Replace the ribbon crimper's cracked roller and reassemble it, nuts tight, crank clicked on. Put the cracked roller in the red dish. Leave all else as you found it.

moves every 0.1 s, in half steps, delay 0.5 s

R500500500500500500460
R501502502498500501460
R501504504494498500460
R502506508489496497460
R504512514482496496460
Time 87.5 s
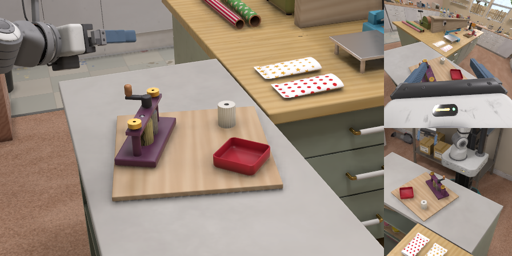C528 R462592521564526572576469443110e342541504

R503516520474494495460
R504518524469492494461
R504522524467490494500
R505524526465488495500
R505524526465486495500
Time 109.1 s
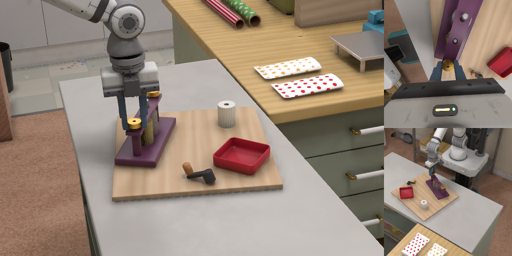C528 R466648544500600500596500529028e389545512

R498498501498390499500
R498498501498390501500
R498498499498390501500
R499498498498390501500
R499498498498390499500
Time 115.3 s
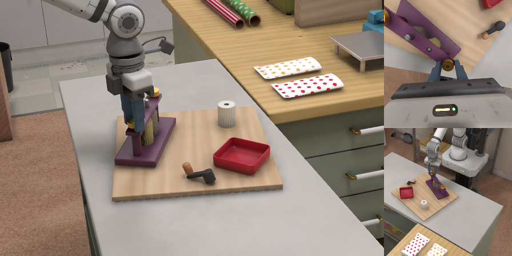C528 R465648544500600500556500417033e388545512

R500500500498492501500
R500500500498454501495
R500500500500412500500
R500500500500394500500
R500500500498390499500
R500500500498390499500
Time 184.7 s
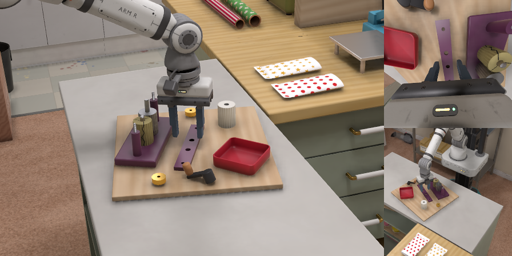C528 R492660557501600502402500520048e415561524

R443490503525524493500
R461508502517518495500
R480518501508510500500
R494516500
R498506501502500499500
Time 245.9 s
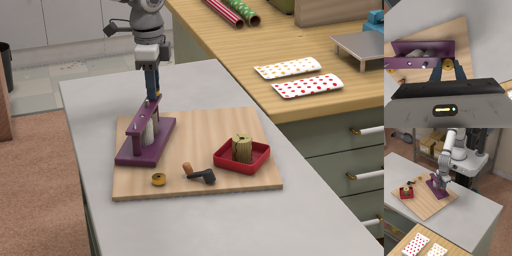C528 R473648582500600500521500598029e402555531

R502498501502504499508
hold
hold
hold
hold
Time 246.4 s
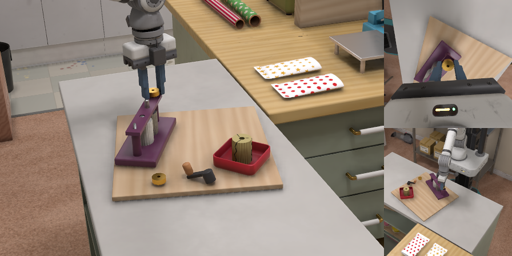C528 R473648582500600499584501555029e402556531

R502498501500518500504
R502498501500538500500
R502500501501544498500
R503500503501546498500
R503500503502546499500
R502500501502542499504
R502498501499524498500
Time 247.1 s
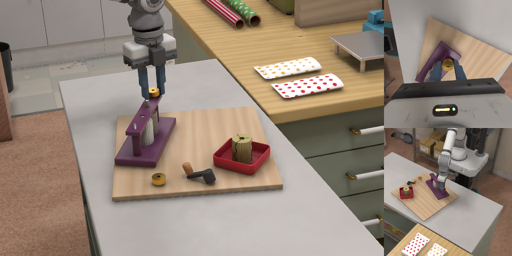C528 R473648582499600499587501549029e402556531

R502498501499510498504
hold
hold
R502500501502508499490
R502500501502514499500
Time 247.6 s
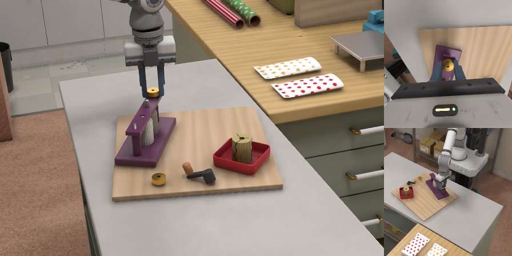C528 R473648582499600500600501510027e402555531

R502500501502516499500
R502500501502514499500
R502500501502510499500
hold
hold
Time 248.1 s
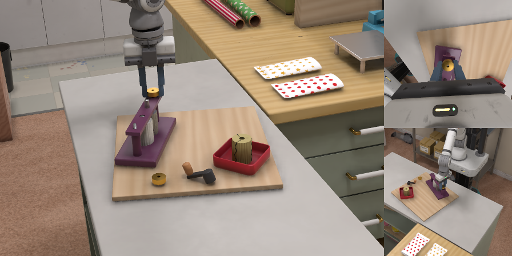C528 R473648582499600499600501505026e402556531

R502500501500502500514
hold
hold
hold
R500498500
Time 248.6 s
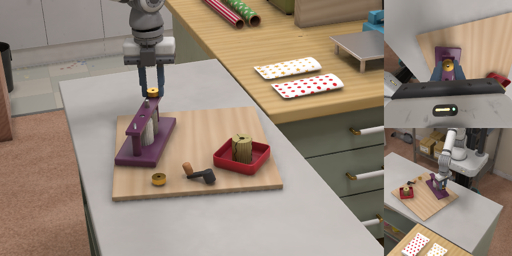C528 R473648582499600500600500496026e402555531

hold
hold
hold
R500486500500492500500
R499472498500484500500
R498468494500474500500
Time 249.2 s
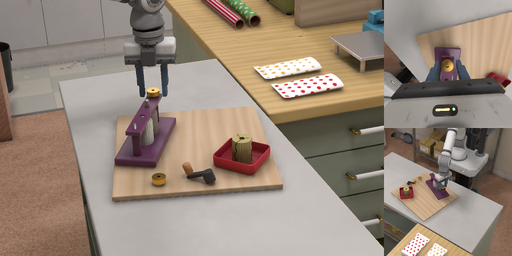C528 R473648582499600500600501495040e402556531

R501474487500468500503
R503484470499464498500
R503494450500464500500
R504498431500464500500
R508500419500464500500
R507500416500464500500
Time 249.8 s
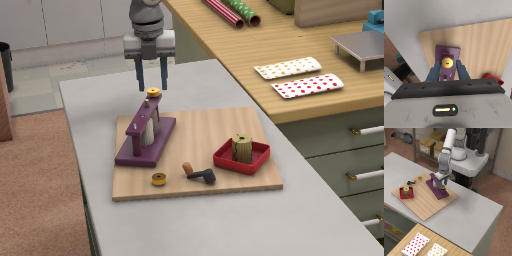C528 R473644582499600500600501507040e401555530

R507500416498466501500
R505500416498466499500
R505502416498464501500
R507504416498464501500
R507512417500464500500
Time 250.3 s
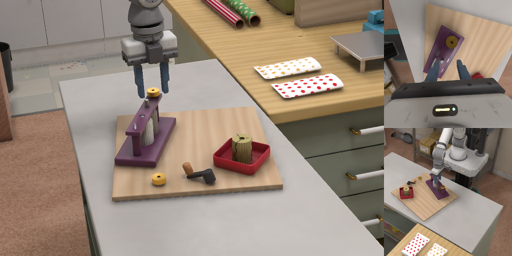C528 R474642569500600500593500537043e398551523

R505532418500466500500
R506554420498466501500
R509570431498466499500
R507574447498466499500
R501558465498472501500
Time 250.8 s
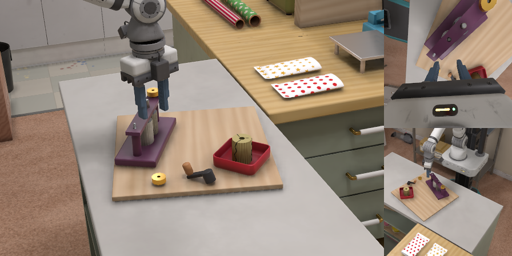C528 R476642544500600500573500568043e395547513

R502538483500480500500
R501518496500490500500
hold
R500500500
hold
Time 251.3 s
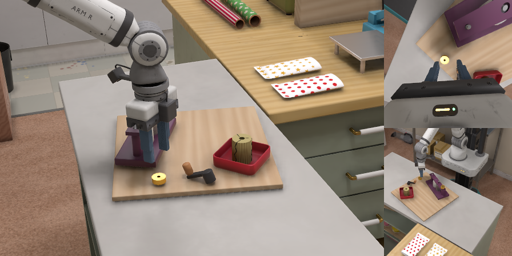C528 R477657524500600500548500588043e399549508

R500500500
R500510500
R500522500
R502528499499502498500
R501526502
R501516502
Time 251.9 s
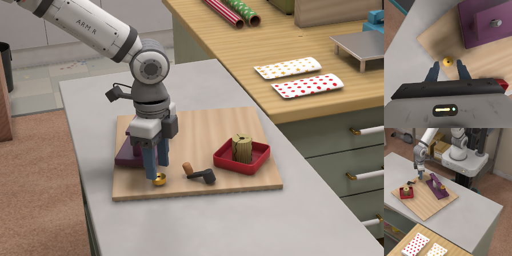C528 R477662522499600500539500592043e402550508

R500504500
hold
R499498498500500500481
R500500500
hold
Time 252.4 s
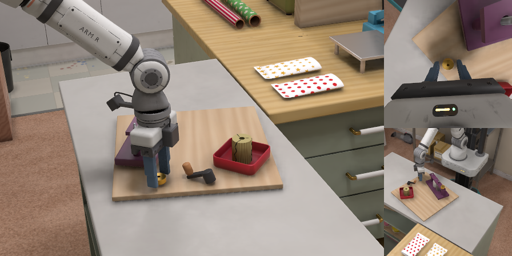C528 R478668522500600500540500592043e404551508

hold
hold
hold
R500500500500500500496
hold
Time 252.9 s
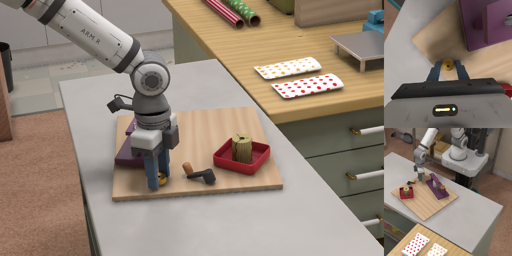C528 R478668522500600500540500592034e405552508

hold
hold
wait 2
R498486501500492500500
R497468503500482500500
R494444508500474500500
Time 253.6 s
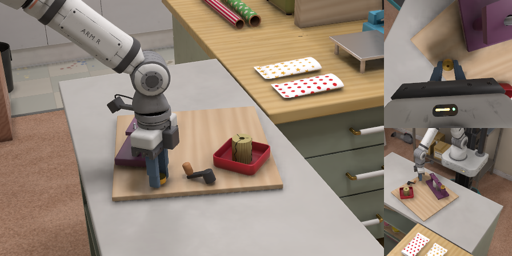C528 R478668522500600500540500592027e405552509

R491426515500468500500
R486414524500466500500
R480416532500464500500
R477432537501464502500
R476452542501464502500
R475474546500464500500
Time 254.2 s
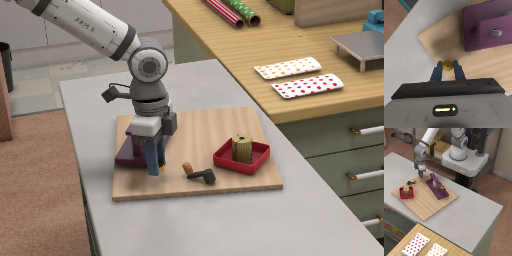C528 R477660523500600500526500597027e401550508

R472490544500466500500
R475500540500466500500
R481500536500464500500
R484500527500464500500
R489500520500466500500
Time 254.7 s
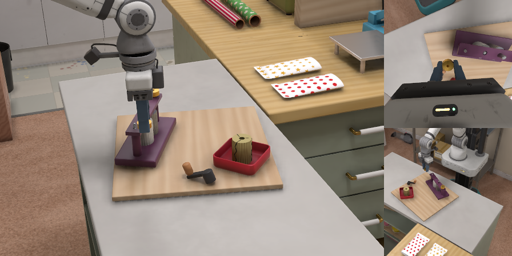C528 R471642533500600500492500600027e390545509

R495506512500472500500
R497512505500480500500
R500510500500490500500
hold
hold
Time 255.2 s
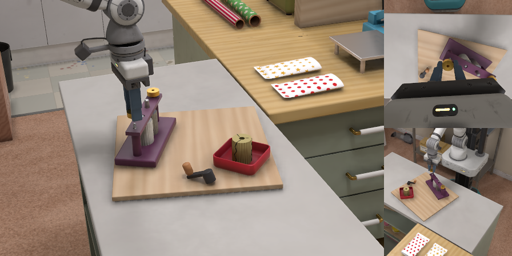C528 R466642543500600500459500591027e386544511

R500502500
R502506501
R502510501
R500512500
R500512500
R500512500
